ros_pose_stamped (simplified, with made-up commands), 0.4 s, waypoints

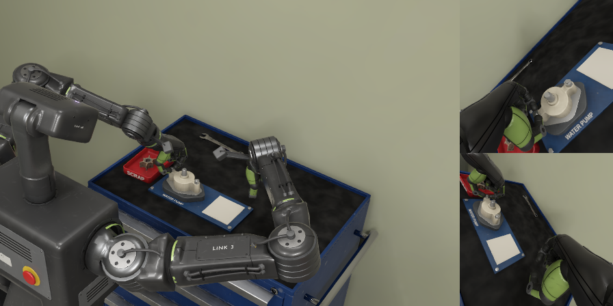R 488 -233 1103, -1 0 -100, 86 51 -1, 10, tips 17 29 107, 18 64 108, 6 44 74, -10 40 66, -21 39 60. L 513 43 1017, 0 0 -100, -98 22 0, 3, tips 20 -34 107, 18 -59 108, 7 -45 63, -10 -43 56, -22 -42 51. Base. Camera -595 -804 2111, 69 41 -59, 55 -83 6
right_pose: {position: {x: 0.4876, y: -0.2331, z: 1.1026}, orientation: {x: -0.497, y: -0.868, z: 0.003, w: 0.003}}
right_gripper: {position: 0.0098}
right_thumb: {thumb_x: 0.0172, thumb_y: 0.0291, thumb_z: 0.1068}
right_index: {index_x: 0.0176, index_y: 0.0642, index_z: 0.1081}
right_middle: {middle_x: 0.0064, middle_y: 0.0437, middle_z: 0.0739}
right_ring: {ring_x: -0.0098, ring_y: 0.0403, ring_z: 0.0659}
right_little: {little_x: -0.0215, little_y: 0.0394, little_z: 0.0597}
left_pose: {position: {x: 0.5134, y: 0.0433, z: 1.0167}, orientation: {x: 0.625, y: -0.780, z: 0.000, w: 0.000}}
left_gripper: {position: 0.0034}
left_thumb: {thumb_x: 0.0197, thumb_y: -0.0336, thumb_z: 0.1065}
left_index: {index_x: 0.0182, index_y: -0.0587, index_z: 0.1083}
left_middle: {middle_x: 0.0066, middle_y: -0.0453, middle_z: 0.0626}
left_ring: {ring_x: -0.0099, ring_y: -0.0433, ring_z: 0.0556}
left_little: {little_x: -0.0218, little_y: -0.0422, little_z: 0.0507}
base: {forward: 0.0000, left: 0.0000, turn_left: 0.000}

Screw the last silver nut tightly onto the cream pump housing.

right_pose: {position: {x: 0.4876, y: -0.2335, z: 1.1026}, orientation: {x: -0.497, y: -0.868, z: 0.003, w: 0.003}}
right_gripper: {position: 0.0092}
right_thumb: {thumb_x: 0.0173, thumb_y: 0.0292, thumb_z: 0.1068}
right_index: {index_x: 0.0176, index_y: 0.0641, index_z: 0.1080}
right_middle: {middle_x: 0.0064, middle_y: 0.0438, middle_z: 0.0741}
right_ring: {ring_x: -0.0098, ring_y: 0.0404, ring_z: 0.0660}
right_little: {little_x: -0.0208, little_y: 0.0396, little_z: 0.0591}
left_pose: {position: {x: 0.5104, y: 0.0493, z: 1.0393}, orientation: {x: 0.636, y: -0.772, z: -0.001, w: 0.001}}
left_gripper: {position: 0.0108}
left_thumb: {thumb_x: 0.0205, thumb_y: -0.0283, thumb_z: 0.1064}
left_index: {index_x: 0.0171, index_y: -0.0641, index_z: 0.1085}
left_middle: {middle_x: 0.0066, middle_y: -0.0443, middle_z: 0.0645}
left_ring: {ring_x: -0.0099, ring_y: -0.0423, ring_z: 0.0566}
left_little: {little_x: -0.0217, little_y: -0.0412, little_z: 0.0517}
